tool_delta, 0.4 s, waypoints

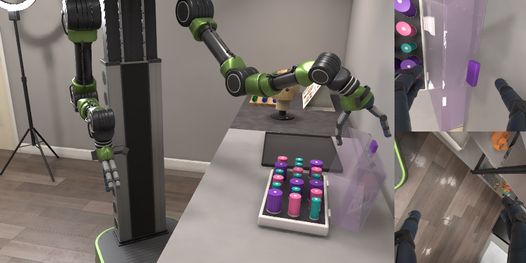R -301 603 1154, 21 87 -45, 37 -49 -79, 126, tips 0 -75 146, 12 74 147, -12 74 147. L 497 376 1042, 26 96 -8, 92 -28 -28, 117, tips 0 66 146, 12 -68 147, -12 -67 147. Base. Camera 636, 0 33 94, 100 0 0

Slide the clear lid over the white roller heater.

R500500500501500500500i500500500m500500500 L503477556500500500507t500505500i500498500m500497500 B500500500
